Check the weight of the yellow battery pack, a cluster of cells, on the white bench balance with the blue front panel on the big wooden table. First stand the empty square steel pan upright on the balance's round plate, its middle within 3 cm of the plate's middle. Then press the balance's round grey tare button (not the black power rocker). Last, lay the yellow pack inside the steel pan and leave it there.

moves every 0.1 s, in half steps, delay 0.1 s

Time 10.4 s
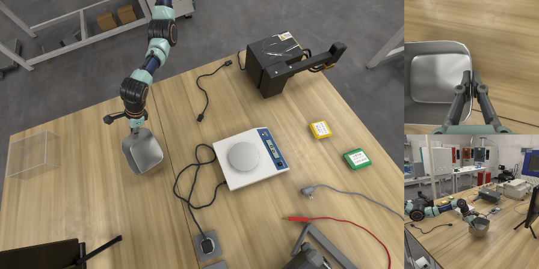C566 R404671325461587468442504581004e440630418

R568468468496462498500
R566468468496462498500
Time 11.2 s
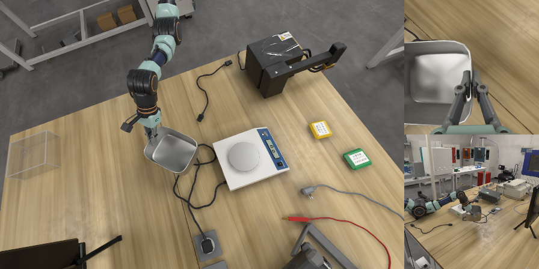C566 R431658313484587452409507542004e446627415

R517490492498490498500
hold
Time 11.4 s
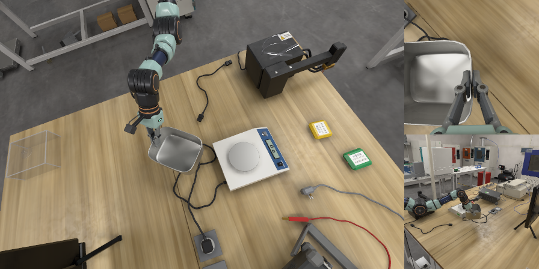C566 R434657311488587451407507536004e447625414

R500500500498500498500
hold
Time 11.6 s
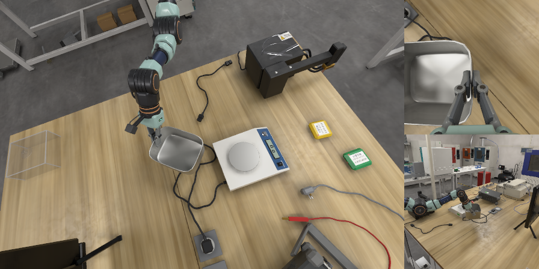C566 R434657311488586451407507536004e447625414

hold
B502507500
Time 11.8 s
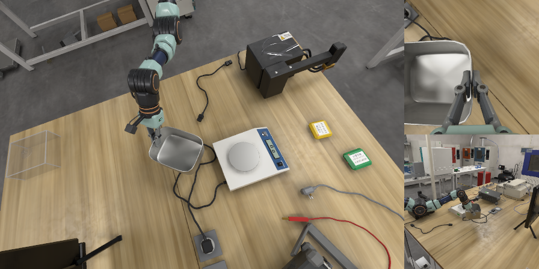C566 R434657311488586451407507536004e447625414

R500498500498500496500 B506518500
B511532500
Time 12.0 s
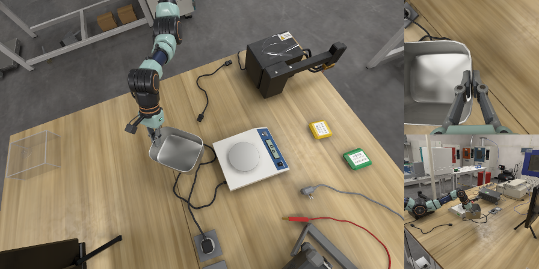C566 R435657311488586451407507536004e448625414

B516544500
B519552499
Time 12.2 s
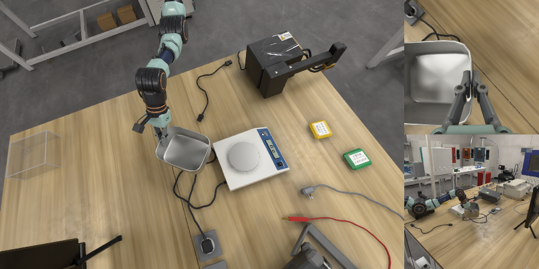C566 R446657311489586451407509536004e459625414

B521559499
B521562499
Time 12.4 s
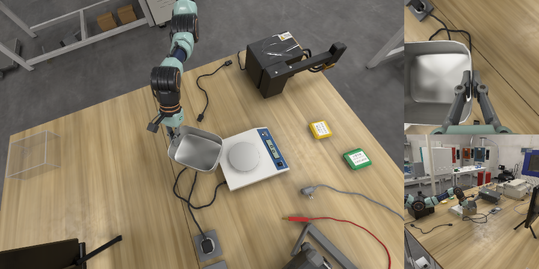C566 R455657311489586451407509536004e465625414

B521561499
B520558499
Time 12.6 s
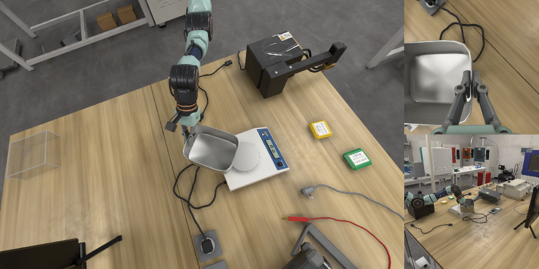C566 R468657311489586451407509536004e478625414

R500498498 B518551500
B514542500
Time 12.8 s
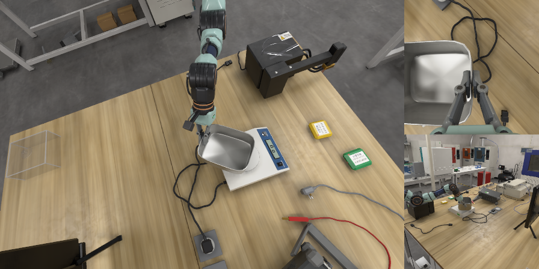C566 R481657311489586451407509536004e491625414

B511532500
B506518500
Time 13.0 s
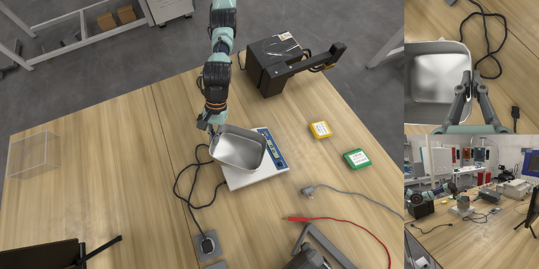C566 R491657311489586451407509536004e504625414

hold
hold
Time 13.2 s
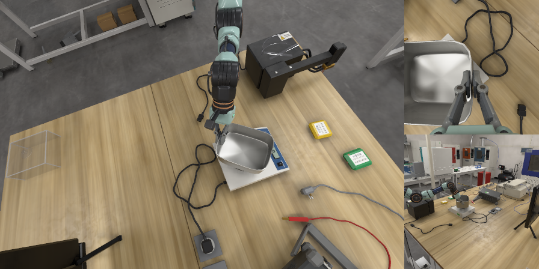C566 R493657311489586451407509536004e506625414

hold
hold
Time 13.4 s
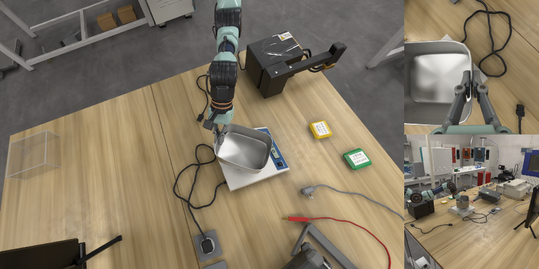C566 R492657311489586451407509536004e506625414

hold
hold
R500508500
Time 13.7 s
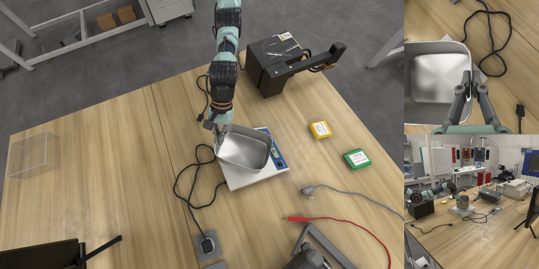C566 R492657311489586451407509536004e505625414

R502518500
R502528502
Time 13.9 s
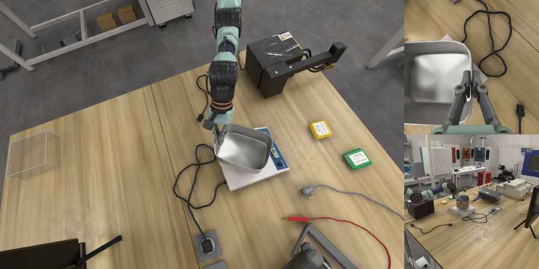C566 R492657311489586451407509536004e505625414

R504528502
R502522502
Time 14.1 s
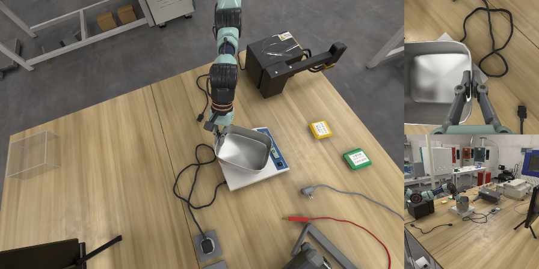C566 R493661311489586451407509536004e506627415

R502514500500500500522
R500506498
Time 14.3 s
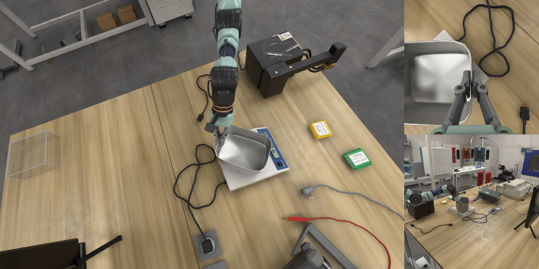C566 R493663312489586451407509536004e506627415

hold
hold
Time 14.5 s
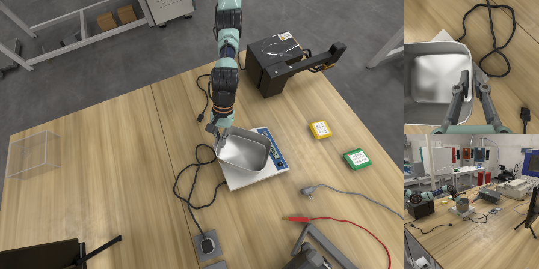C566 R493664311489586451407508536016e506627415

hold
hold
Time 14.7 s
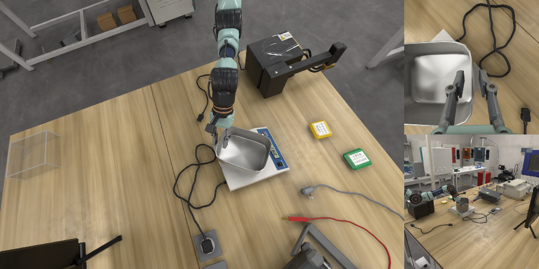C566 R493664311489586451407509536028e506627415

hold
hold
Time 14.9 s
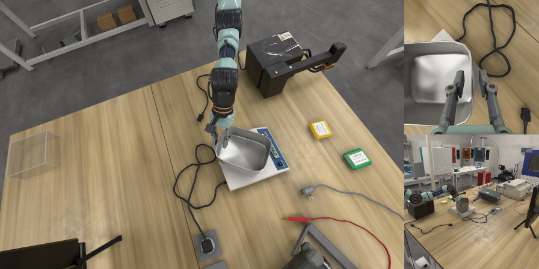C566 R493664311489586451407509536028e506627415

R502484504
R503462508
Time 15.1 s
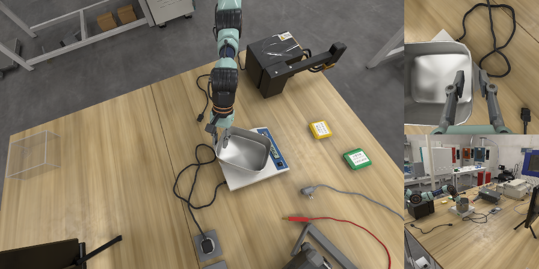C566 R493664311489586451407509536028e506627415

R506438515
R508424517500498500472
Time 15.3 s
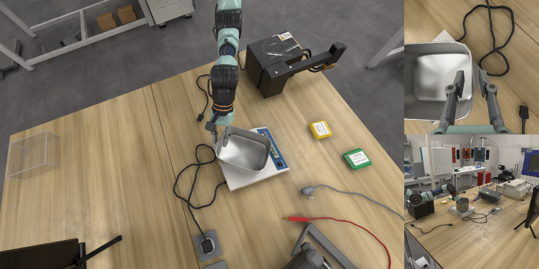C566 R493660312489586451407509536028e506627415

R516420520502496500500
R526426521506492503500
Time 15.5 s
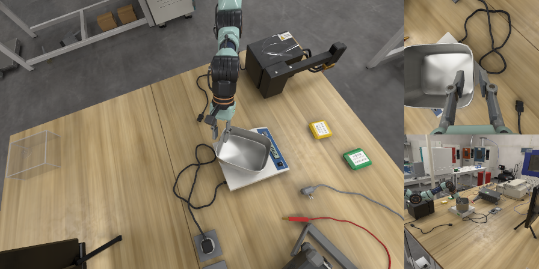C566 R494653314489586450407509536028e506628415

R544450523509484505500
R560476523513478510500
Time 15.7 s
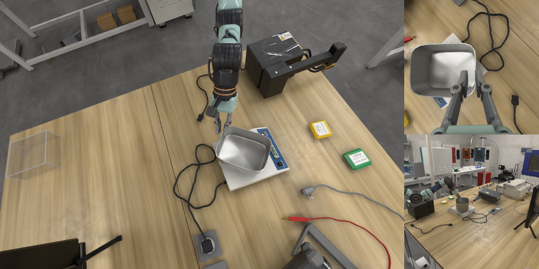C566 R496645317490587451406508533008e507626415

R572500522517472512500
R582514522518468514500
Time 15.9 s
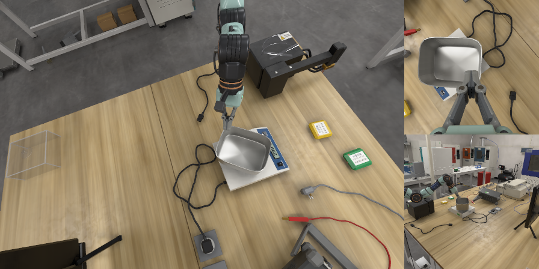C566 R504642320491589455403502524000e512626414

R584528522516466514500
R584538524516466516500
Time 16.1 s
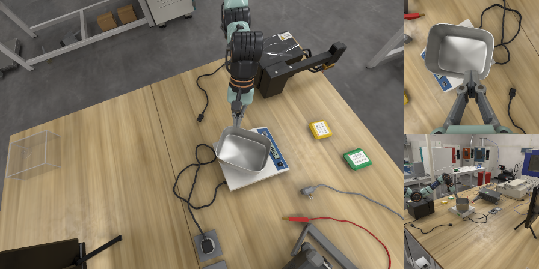C566 R510644321491591458401498516000e514625414

R584552526516466516500
R582562524514466516500
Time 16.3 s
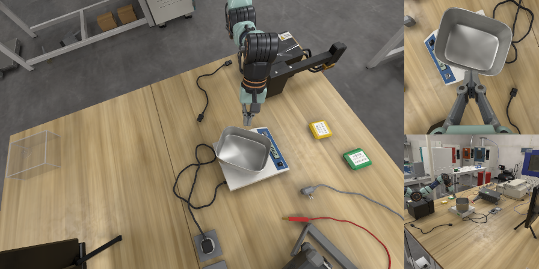C566 R519647324491592462400491503000e518626414

R580574523512466518500
R576580521510468517500
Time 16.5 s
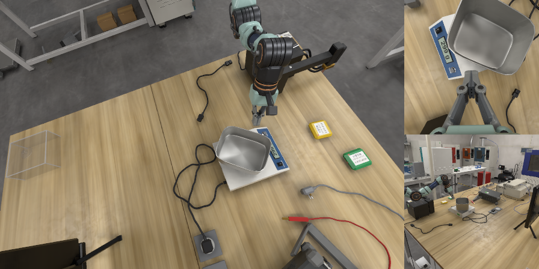C566 R527653326490593466401486491000e523627416

R559580513507476513500
R542580503505482509500
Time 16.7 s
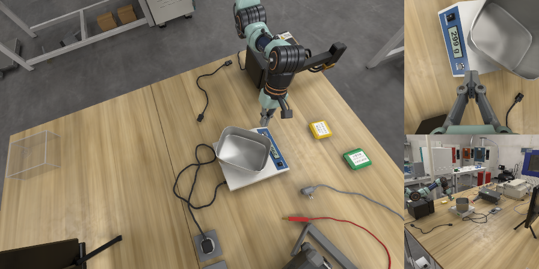C566 R535662328487594468404480479000e527629418

R521574494503488506500
R505558489
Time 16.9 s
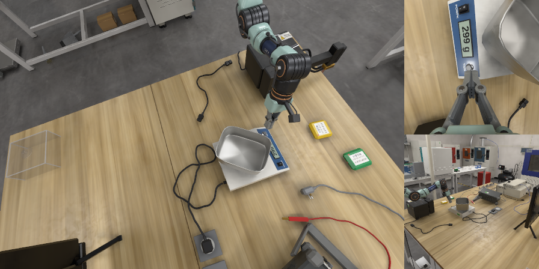C566 R540670329486594470407477472000e529630419

R493544487
R489530491
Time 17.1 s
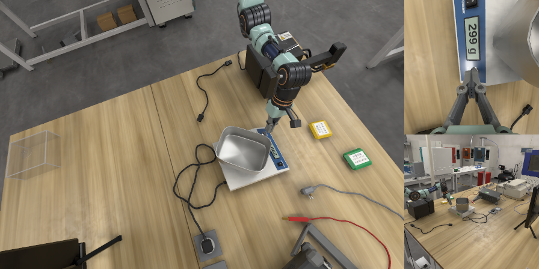C566 R541677327485594470408476469000e530629419

R489520495
R492512497
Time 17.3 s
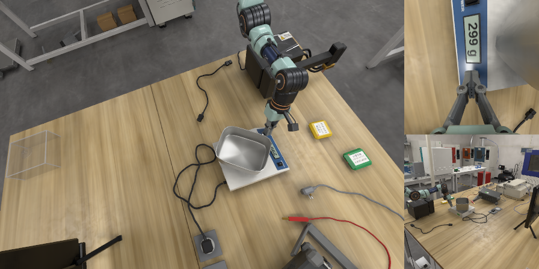C566 R540680327485594470408476470000e529629418

R492510497
hold
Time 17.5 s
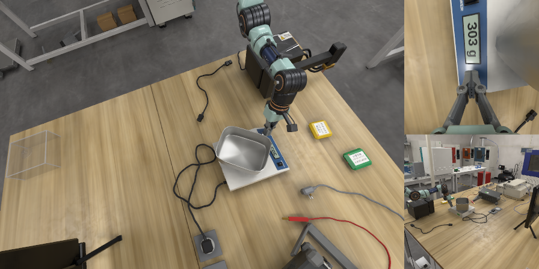C566 R539681326485594470408476470000e529629418

hold
R502500500
R514490504
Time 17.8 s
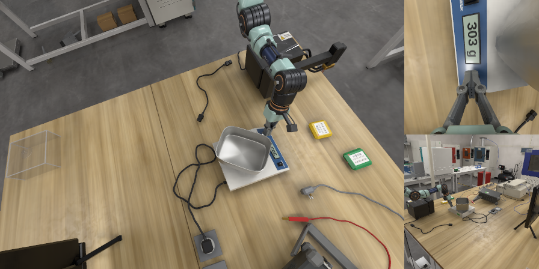C566 R539681326485594470408476470000e529629418

R536482506498500496500
R559480509497502492540
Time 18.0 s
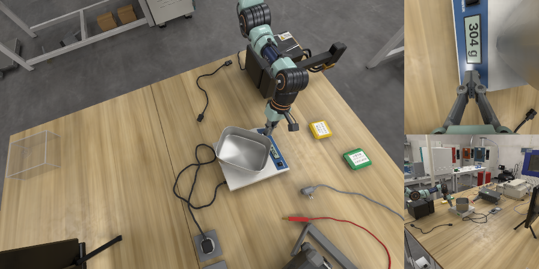C566 R541679327485594470408476470000e530629418

R581484511495504487540
R595492513496504485540
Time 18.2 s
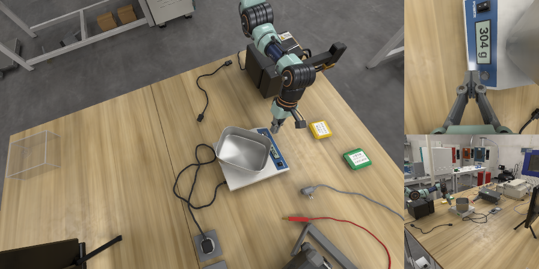C566 R548677328488594469407479471002e532629419

R605500514496504485540
R607502514496504483540
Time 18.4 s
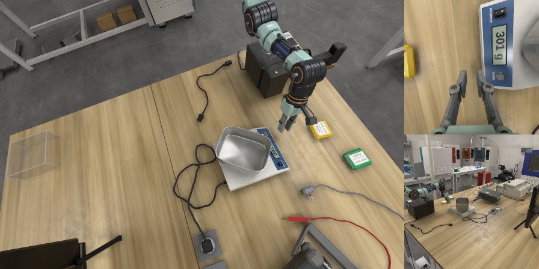C566 R558677329493594467405483472025e535628420

R607502514496504483540
R607502514496502483540
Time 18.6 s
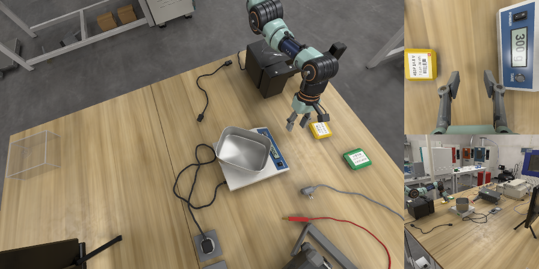C566 R569677331497594466404488474054e540627420

R601504514496502483536
R595502511494504483500
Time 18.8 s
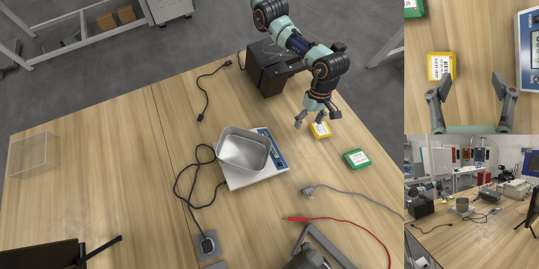C566 R580678332502594465403493475081e544626421

R575502509495504487500
R558502507497502492500
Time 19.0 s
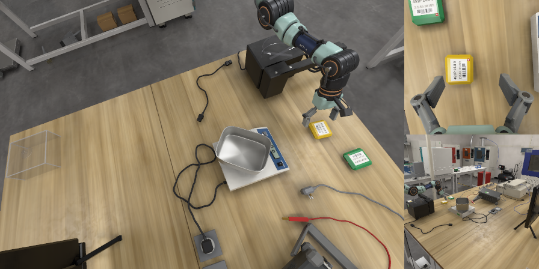C566 R589678333506593463403497477096e548624422

R530500503
hold
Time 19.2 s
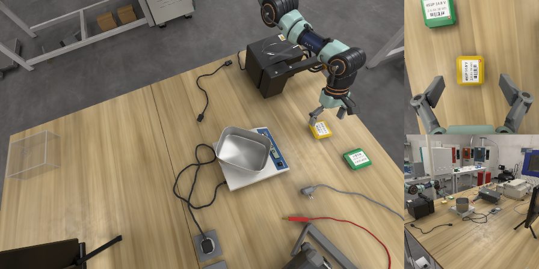C566 R595678334508592462402499478096e551622422

hold
hold
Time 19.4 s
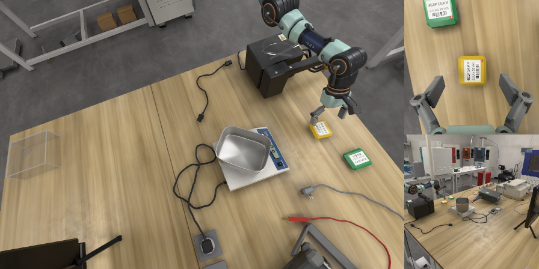C566 R595678334508592462403500478096e551621422

hold
R500500500
R500506500498500498500
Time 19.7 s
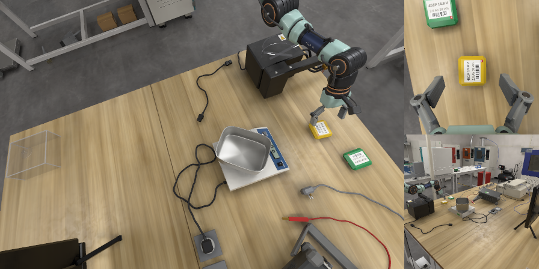C566 R595678334508592462403500478096e551621422

R500516498496500498500
R500530496494502499500
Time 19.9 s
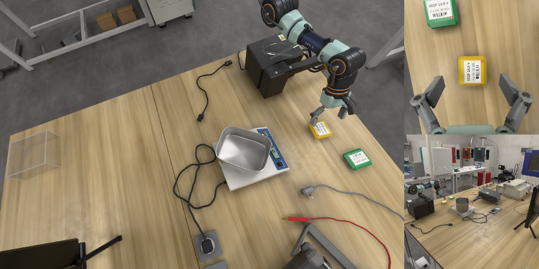C566 R595679334509592461403500478096e551622422

R501542494492502499500
R503546494492502497500
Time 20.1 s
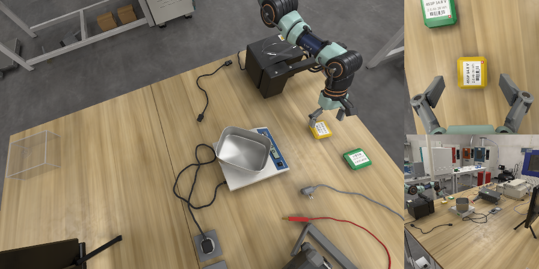C566 R595682333509591459402500478096e551622422

R500546496492502497500
R500538496492502499500
